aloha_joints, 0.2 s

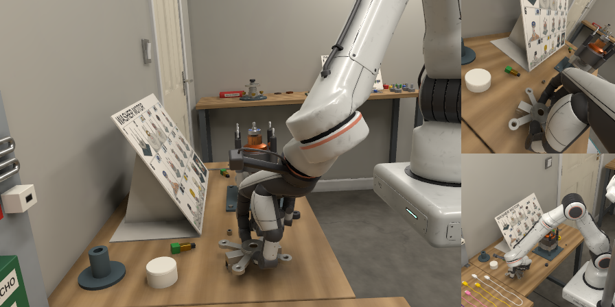R joints -41 24 117 -64 68 132, 510 200 819, 17 5 -98, 27 -96 0, 21, tips 23 36 156, 25 94 156, 9 61 97, -14 57 87, -30 56 78. Torso joints 470. Base. Camera 528 767 1165, 2 -96 -27, -100 0 -6
[-0.723, 0.414, 2.050, -1.113, 1.186, 2.302, 0.15, 0.023, 0.036, 0.156, 0.025, 0.094, 0.156, 0.009, 0.061, 0.097, -0.014, 0.057, 0.087, -0.030, 0.056, 0.078, 0.470, 0.000, 0.000, 0.000]

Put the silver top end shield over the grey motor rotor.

[-0.723, 0.413, 2.050, -1.113, 1.187, 2.302, 0.04, 0.025, 0.049, 0.151, 0.027, 0.081, 0.151, 0.009, 0.061, 0.093, -0.014, 0.058, 0.083, -0.030, 0.057, 0.075, 0.470, 0.000, 0.000, 0.000]
